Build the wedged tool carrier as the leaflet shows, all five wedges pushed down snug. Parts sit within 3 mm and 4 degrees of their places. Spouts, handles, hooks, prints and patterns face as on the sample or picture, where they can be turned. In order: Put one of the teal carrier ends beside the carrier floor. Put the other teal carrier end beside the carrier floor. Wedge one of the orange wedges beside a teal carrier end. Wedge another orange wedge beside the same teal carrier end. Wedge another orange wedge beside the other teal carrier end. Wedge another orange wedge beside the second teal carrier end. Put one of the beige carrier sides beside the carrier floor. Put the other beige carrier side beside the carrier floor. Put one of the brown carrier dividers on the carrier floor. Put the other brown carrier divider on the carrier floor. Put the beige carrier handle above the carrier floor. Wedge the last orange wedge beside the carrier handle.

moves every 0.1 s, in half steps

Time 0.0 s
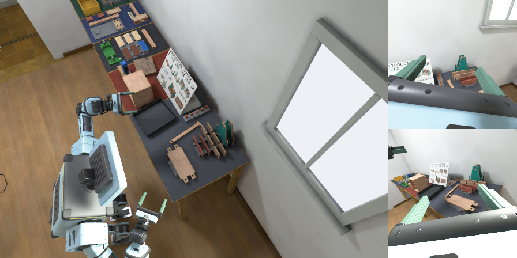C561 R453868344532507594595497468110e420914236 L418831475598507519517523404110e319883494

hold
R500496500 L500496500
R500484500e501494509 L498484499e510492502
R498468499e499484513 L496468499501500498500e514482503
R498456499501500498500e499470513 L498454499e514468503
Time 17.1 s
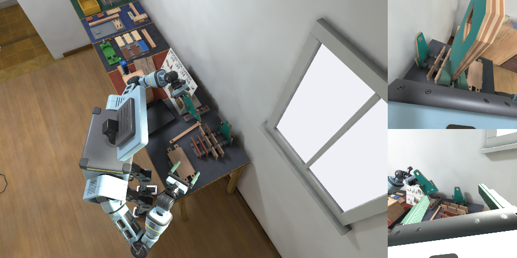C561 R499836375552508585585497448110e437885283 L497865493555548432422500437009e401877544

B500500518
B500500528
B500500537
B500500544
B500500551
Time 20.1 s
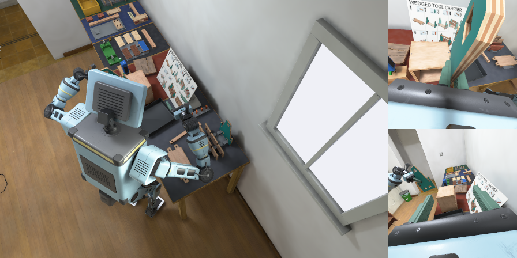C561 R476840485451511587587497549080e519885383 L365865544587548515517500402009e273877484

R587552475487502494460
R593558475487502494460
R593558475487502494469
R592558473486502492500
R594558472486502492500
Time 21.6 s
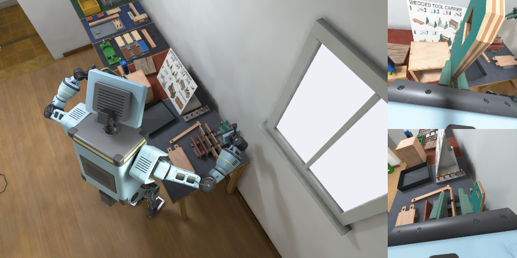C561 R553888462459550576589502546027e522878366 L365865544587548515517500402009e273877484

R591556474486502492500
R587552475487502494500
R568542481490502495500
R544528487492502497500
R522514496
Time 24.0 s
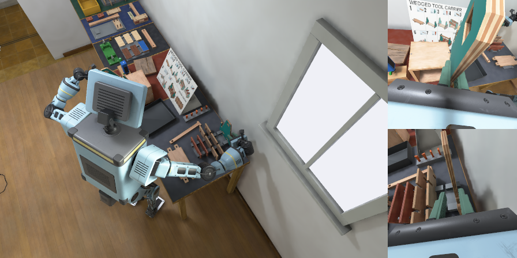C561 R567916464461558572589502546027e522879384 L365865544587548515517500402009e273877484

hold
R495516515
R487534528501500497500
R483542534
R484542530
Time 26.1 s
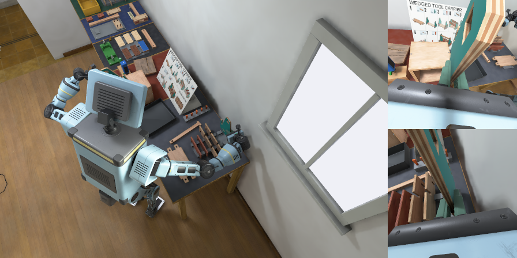C561 R562915474462558572589501546009e521882389 L365865544587548515517500402009e273877484

R500462500
R500480500
hold
hold
hold
R486486492503502501500
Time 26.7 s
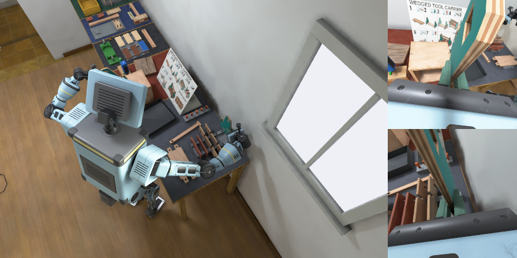C561 R562912474462558572589501546009e521880388 L365865544587548515517500402009e273877484

R468470482503504501500
R450456470504504500500
R437446464505504502500
R435446465506504504500
R441450469506504504500
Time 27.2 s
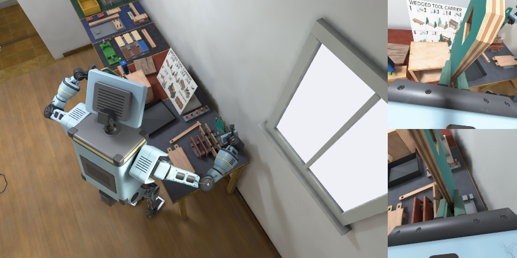C561 R549900466465555576591501541009e519882366 L365865544587548515517500402009e273877484

R455462477505504502500
R468474484
R484486493
hold
hold
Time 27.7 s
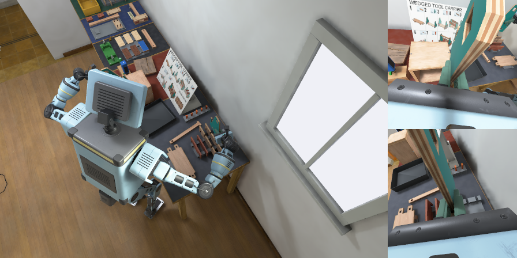C561 R542894463466553578592501540009e518880357 L365865544587548515517500402009e273877484

hold
hold
B495499493
B486497480
B475496465
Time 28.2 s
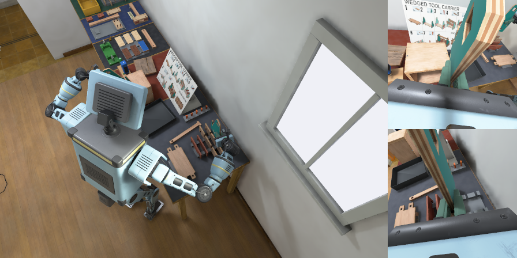C561 R543895454469553579593501536009e516880351 L369866542587548511513499401009e274877485

R498496490 B466495452
B459494442
B454493435
B451493429
B450493427
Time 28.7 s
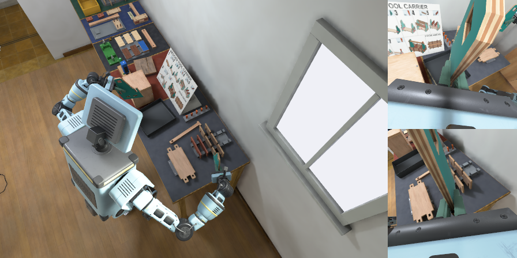C561 R539895392489553584599501513009e491880303 L392865519587548490489500401009e285877488

B451494429
B453494434
B458494440
B466495451
B475496463
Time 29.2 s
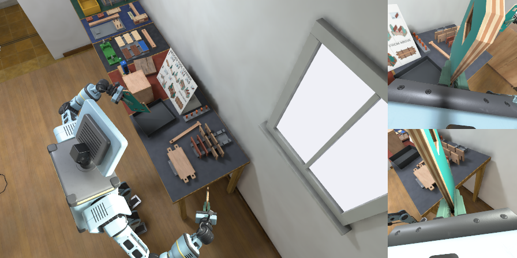C561 R522894338508552585599500490009e453880260 L406865495583548471467500406009e297877488

B485497476
B494499490
hold
hold
hold
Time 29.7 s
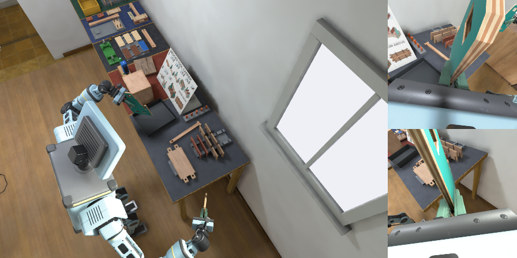C561 R520895333511553584599501487009e445880253 L409865493582548469465500406009e299877488

hold
hold
hold
hold
L519518489500492503500
L539538477502484507500
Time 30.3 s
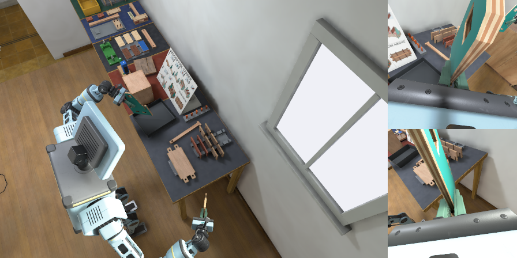C561 R519894332511553584599501487009e445880253 L410867492582548471467499406009e299876488

L553552468503476510500
L560556463503472510500
L555556462503474510500
L547550466502476507500e546508516
L545546469501476506500e565570498
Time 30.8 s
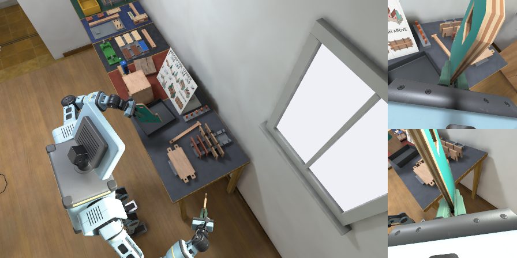C561 R519894332511553584599501487009e445880253 L425882483582557492490500401009e305869494

L553552462498472509500e590598487
L562560457500468513500e610602477
L567564454500468513500e619588469
L567564451499466512500e617578458
L567562451499466512500
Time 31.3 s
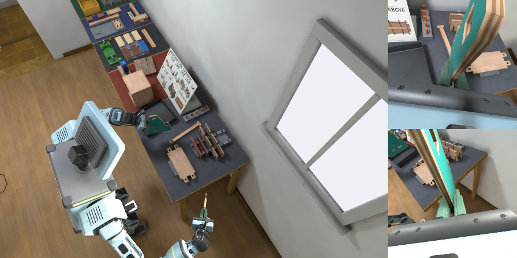C561 R519895332511553584599501487009e445880253 L441899471574565514519499402009e334894487

L567560451499468512500
L561554451497470510500e599538443
L557546453495474509500e589494481
L549546460497478508500e578458514
L533558475499484504500e553452524
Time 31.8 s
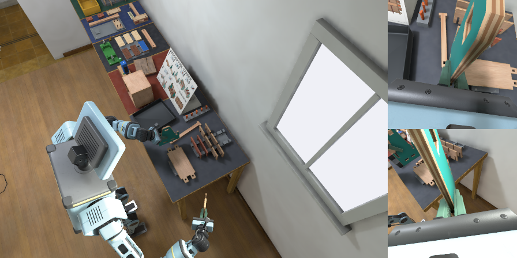C561 R519895332511553584599501487009e445880253 L458913459561573531545500411009e361898478

L518564486499490502500e527460521
L507558495e510470520
L500540500e502478517
L497522500e501490508
hold
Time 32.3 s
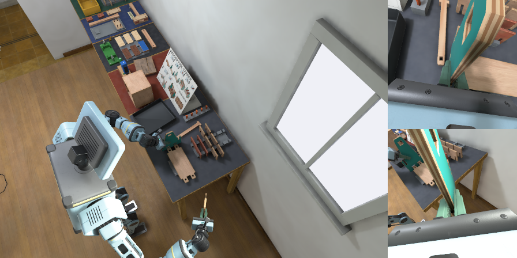C561 R519895332511553584599501487009e445880253 L461926457560573533549500413009e365891482

hold
hold
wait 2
L500502497
L502506494497500500500
L503508492
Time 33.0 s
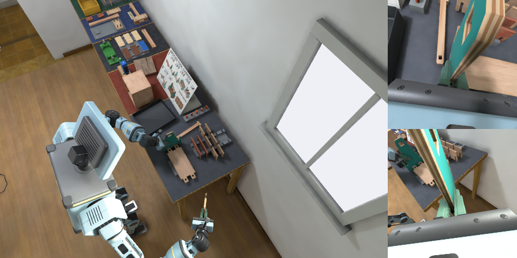C561 R519894332511553584599501487009e445880253 L461927456559574533549499413009e365892482

L503504492498500499500e504498498
L503502490e506494499
L506500489e508494499
L506500489e510498497
L505502491e510498497
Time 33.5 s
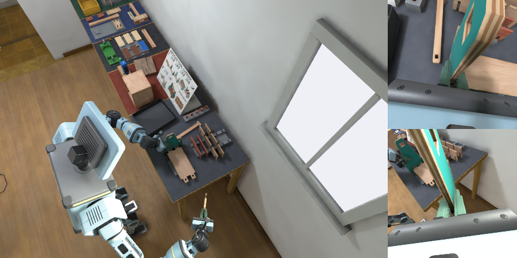C561 R519895332511553584599501487009e445880253 L462928454560573532549499413009e367891481

L505500491e510498497
L506500489e510498497
L506500489e510498497
L504500488e509498495
L504500488e509500495
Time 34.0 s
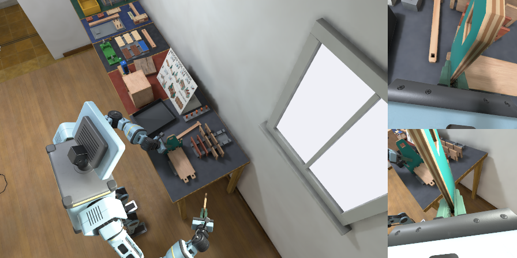C561 R519894332511553584599501487009e445880253 L463928451560573532549499413009e370890480

L506500489e508498496
L505500491e508498496
L506500489e508498496
L506500489e509500495
L506500489e509498495
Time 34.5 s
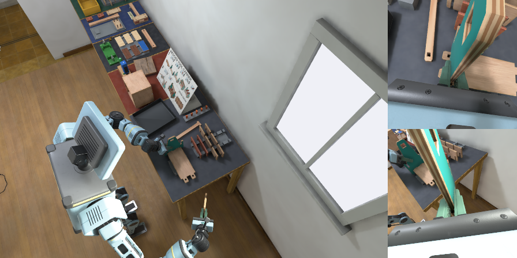C561 R519895332511553584599501487009e445880253 L465928448560573532549499413009e372890479

L506500492e507498498
hold
hold
L500500497
hold
Re501492496
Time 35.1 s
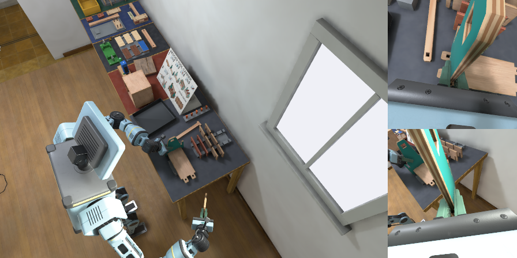C561 R519894332511553584599501487009e445880253 L465928448559573533549499413009e373890478

Re501474486
R500498500e503460480
Re505456481
Re505460484
hold
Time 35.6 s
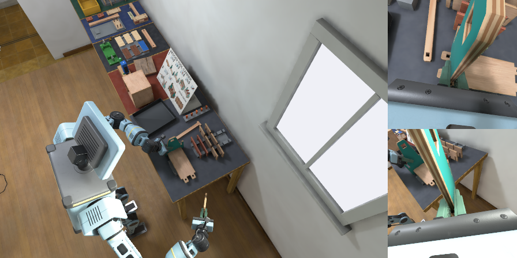C561 R519894332511553584599500487009e446870249 L465928448559573533549499413009e373890478

hold
hold
hold
R491508508506508499500 L501500498497500500518
R479516517511516499500e471490475 L498498499
R469524524515524497500 L488480493500500500500
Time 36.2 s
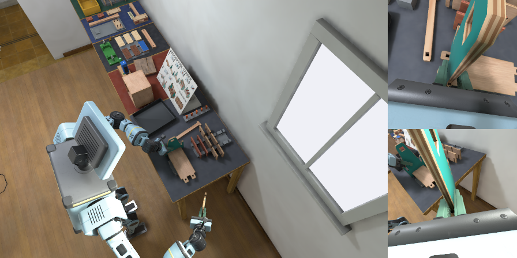C561 R517896334516549586598501481009e443869246 L465927447559574532549499413027e373890478

R465526528517528495500 L476458489
R464532530518530494500 L467442484
R469528529518530494500 L464434484e502478517
R480520522514522496500 L471450492500502500500
R489512514508514496500 L482474501500506500500
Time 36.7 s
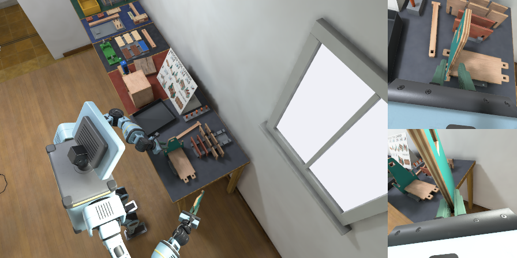C561 R509904341541535584590500457009e434869240 L457913444560573532548499413027e373886482

R493510512505510497500 L485482506500506500500
R492508514505510497500 L483482505500506500500
R491508518507510498500 L483482505500506500500
R492508514505510497500 L484484508500506500500
R492506514505510497500 L484490513501508498500
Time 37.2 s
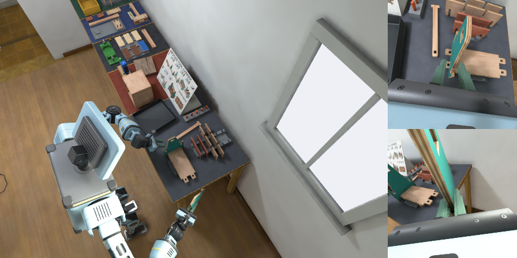C561 R506906345550529582585500448009e439860241 L453909445562573528543499410027e369883486

R492508514505512497500 L485496519501512498500
R492512517502514497500e514508511 L485498522500514500500
R491512521502514497500e513516513 L485496522500514500500
R490510523504512498500e506532515 L487496523501514498500
R485510539503516500500e508548522 L484496530501518498500
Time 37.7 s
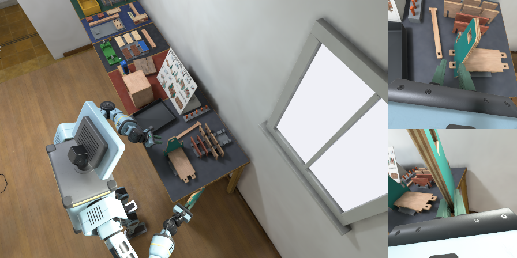C561 R504908350560525576579500438009e443863244 L449907451566572521532499405027e358879492

R480512561500524500500e521570542 L476496540501524498500
R478510579496526502500 L473492550500528497500
R478512589491526511500 L470494558500532497500
R481510592486524517500 L467492561501536496500
R483514586483522522500 L462496561499536494500
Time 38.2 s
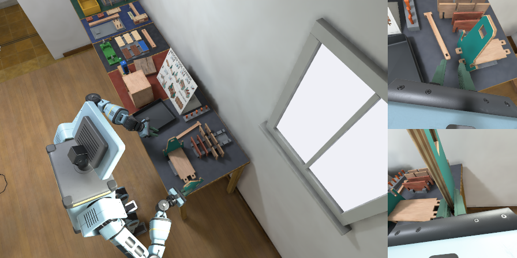C561 R499911372574533559562501422009e451885263 L441906465571571503504500400027e335868500

R490518574481520524500 L457496561498534493500
R500522558484516523500 L450496557499530492500
R505524545487514523500 L446494552499528489500
R503528528490510515500 L448496543499522489500
R502534514494504508500 L454496535499516489500
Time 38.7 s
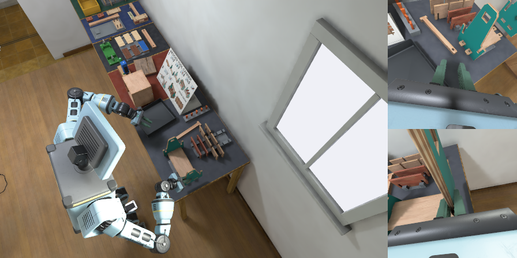C561 R498918387572555542550500414009e458894287 L428904480575564483478500403027e312854500

R501538506499502504500 L455498528496514489500
R502534504500502503500 L456498527496512489500
R502528501499502502500 L459496526497508488500
R500522500 L461496523497508488500
R500520500 L461498520496508489500
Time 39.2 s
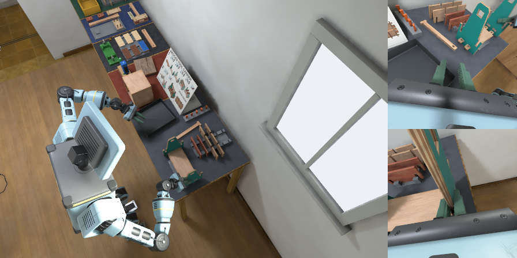C561 R498926388571558540549500413009e456897289 L416904487579555474468500405027e301846497

R500516500 L464496520496506489500
R500508500 L465494521497504488500
L472494516496504489500
L487496507498502493500
hold
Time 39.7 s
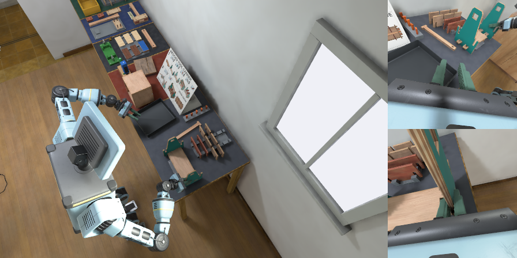C561 R498929388571558540549500413009e456898289 L408902492583547469465500406027e296842494

L501500498
hold
R499500502
R496504505503500500500
R495506506504500501500
R494504508
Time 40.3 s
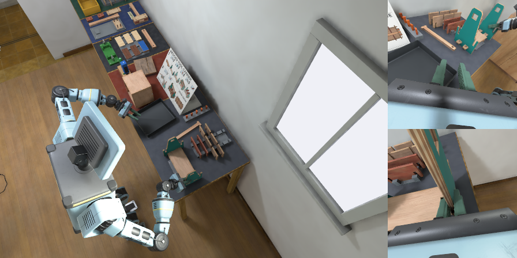C561 R498930389571557541549502413009e455899289 L408902492583547469465500406027e296842494

R493500509
R494500511
R494500511
R494500511
R495500509
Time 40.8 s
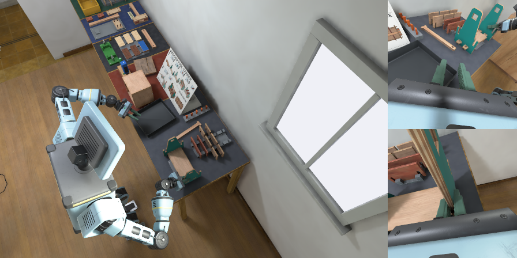C561 R496930392571557541549502413009e455900292 L408902492583547469465500406027e296842494

R495500509
R494500511
R494500511
R494500511
R495500509
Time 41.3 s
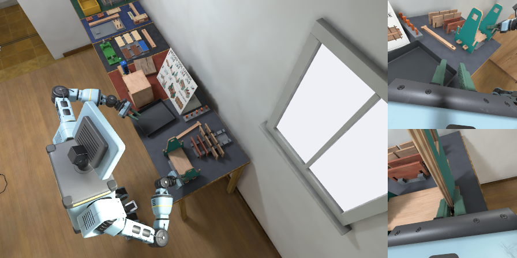C561 R495929395571557541549502413009e455901295 L408902492583547469465500406027e296842494

R495500509
R494500511
R493500509
R493500509
R495500509
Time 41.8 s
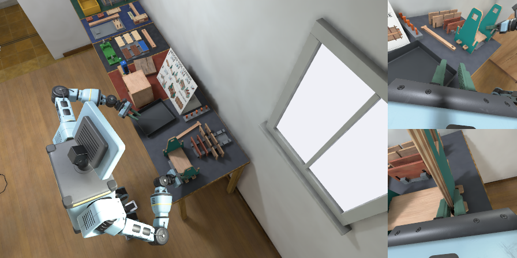C561 R493929397571557541549502413009e454902297 L408902492583547469465500406027e296842494

hold
hold
R500500500
hold
hold
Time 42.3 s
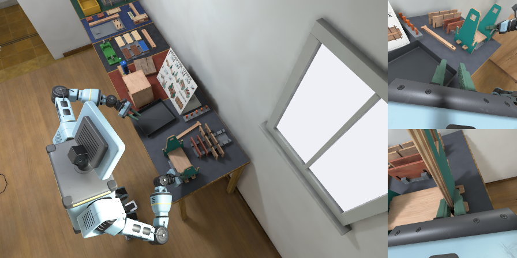C561 R493929398571557541549502413009e454902298 L408902492583547469465500406027e296842494

hold
R500500500500500500518
R498498499
R486482492
R472464483
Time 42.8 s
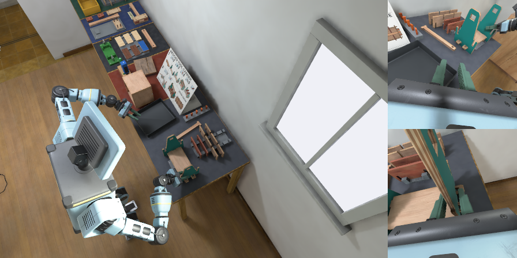C561 R491928397571557541549502413027e455901297 L408902492583547469465500406027e296842494

R462450477
R458444472
R467446461500494500500
R482454448501486498500
R500472432501476496500
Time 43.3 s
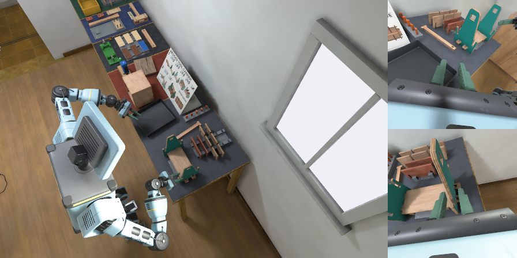C561 R483914387569557545553502415027e456897287 L408902492583547469465500406027e296842494

R515488420502470494500
R520492414504466495500
R518494412504466495500
R517492414504466495500
R516488416504466495500
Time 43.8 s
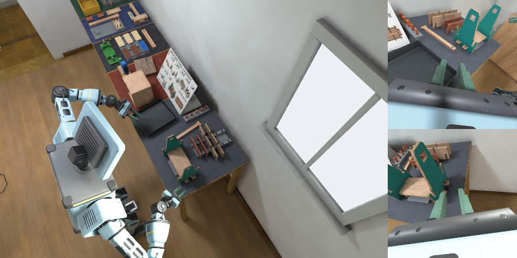C561 R487911364555552565576501435027e450870252 L408902492583547469465500406027e296842494

R514484417505466497500
R512484423505468497500
R509488446502476497500
R506492469501484498500
R506496479502488501500
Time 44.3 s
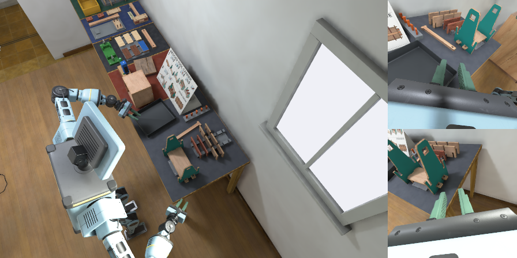C561 R490908347539549579590500456027e441847240 L408902492583547469465500406027e296842494

R505496481502490501500
R506492479501490498500
R506492479501490498500
R509492479500486500500e516448512
R515488468501480498500e523426523
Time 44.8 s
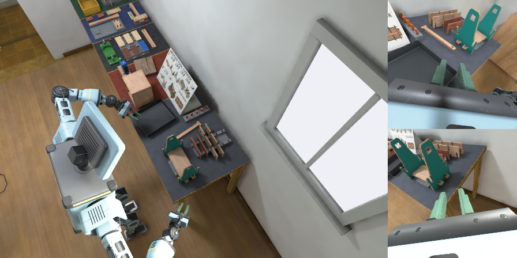C561 R492906340531547582594500465027e441838240 L408902492583547469465500406027e296842494

R518486461501474498500e526424531
R515488468501478498500e518452522
R509496479500484500500
hold
R500504497
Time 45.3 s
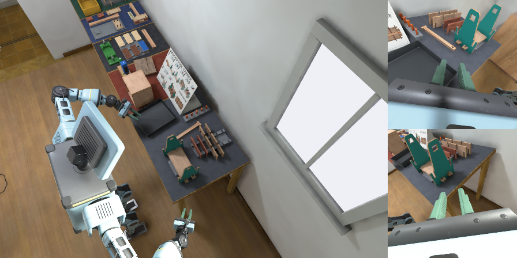C561 R496904333517547587598500481027e446826246 L408902492583547469465500406027e296842494

hold
hold
B502501500
B511504500
B525509500
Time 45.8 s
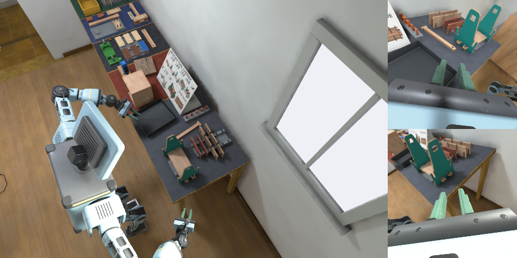C561 R496904334517546587598499481027e447826247 L409902493583547469465501406027e297842496

R506502505499500502500 B538515500
B547519500
B551520500
B548518500
B538514500
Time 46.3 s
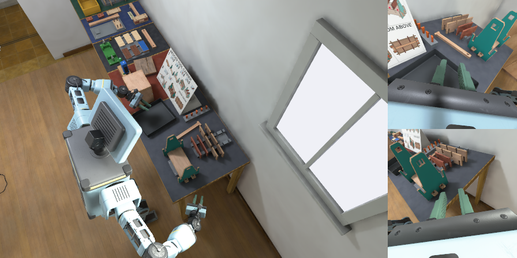C561 R514904355517547587598500481027e464825267 L427903514583547469465500406027e314842516

B525509500
B510504500
hold
R494498495
hold
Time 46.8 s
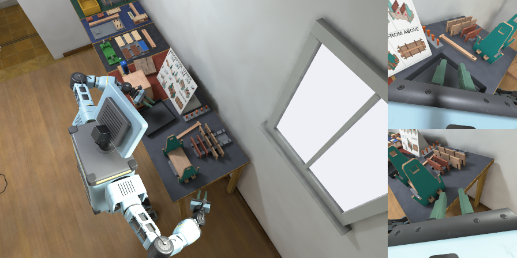C561 R518904360517547587598500481027e468825272 L430902518583547469465500406027e318842521

hold
hold
hold
hold
hold
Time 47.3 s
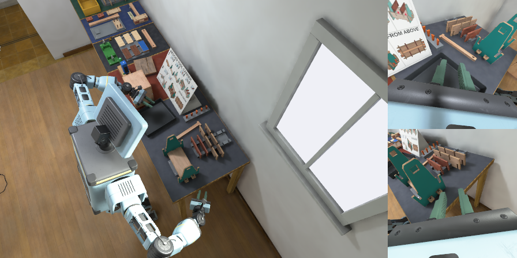C561 R518904360517547587598500481027e468825272 L431902518583547469465500406027e318842521

hold
L518510496502508507503
L536522493506514512500
L550532491510520520500
L559534493511522524500
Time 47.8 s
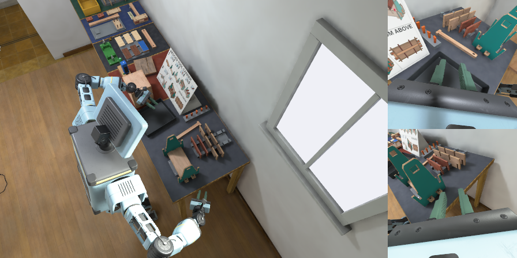C561 R518904360517547587598500481027e468825272 L438906517575555463456500410030e326849524

L562532493515522527500
L562530493517520526500
L562526493520520526500
L560524491520520526500
L561520490520518526500
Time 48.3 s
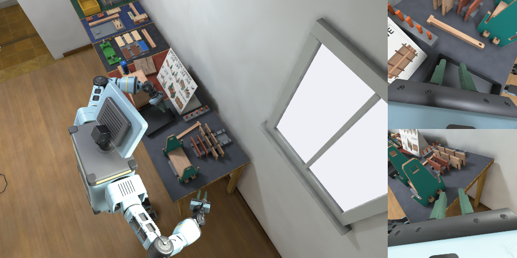C561 R518904360517547587598500481027e468825272 L455914515551577461439500421030e351860529

L561518490523518526500
L560516491524518524500
L559516493523516523500
L559518493524516521500
L558518497527518521500
